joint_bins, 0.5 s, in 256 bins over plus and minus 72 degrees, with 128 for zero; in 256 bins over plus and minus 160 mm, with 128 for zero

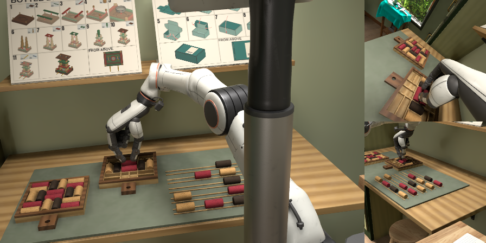R joints -10 42 55 12 85 -104, 737 248 76, 2 -1 -100, 16 99 0, 2, tips 21 48 177, 23 81 178, 9 62 106, -14 57 94, -30 56 85. Torso joints 425. Base. Camera -401 340 629, 90 -23 -36, -27 -96 -6

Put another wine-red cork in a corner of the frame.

133 117 144 131 125 120 52 128 112 128 127 145 128 128 128 128 128 128 128 128 128 128 128 128 128 128
